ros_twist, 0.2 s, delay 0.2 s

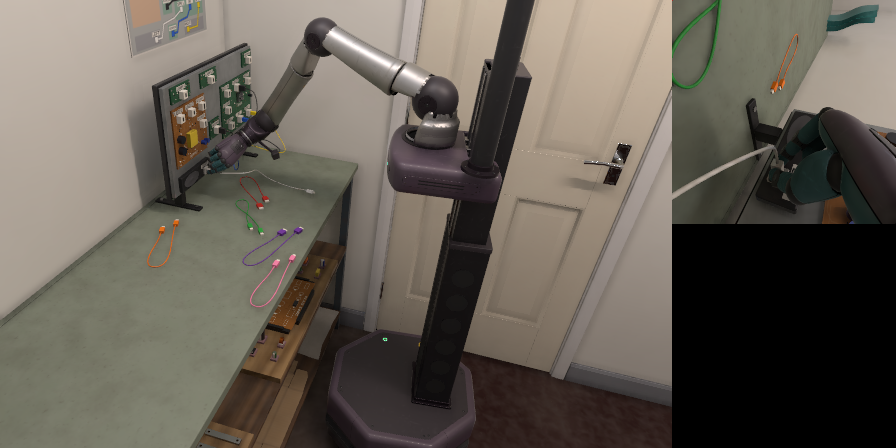R 706 -106 945, 78 -3 -62, 1 100 -4, 0, tips 17 38 124, 16 56 126, 7 45 63, -10 43 56, -22 42 51. Base. Camera 144 1252 1667, 9 -84 -53, -99 -15 7

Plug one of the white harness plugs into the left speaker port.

twist: {linear: {x: -0.032, y: 0.004, z: -0.006}, angular: {x: 0.00, y: 0.00, z: 0.00}}
gripper: {position: 0.000}
thumb: {thumb_x: 0.000, thumb_y: 0.000, thumb_z: 0.000}
index: {index_x: 0.000, index_y: 0.000, index_z: 0.000}
middle: {middle_x: 0.000, middle_y: 0.000, middle_z: 0.000}
ring: {ring_x: 0.000, ring_y: 0.000, ring_z: 0.000}
little: {little_x: 0.000, little_y: 0.000, little_z: 0.000}
cmd_vel: {linear: {x: 0.000, y: 0.000}, angular: {z: 0.00}}
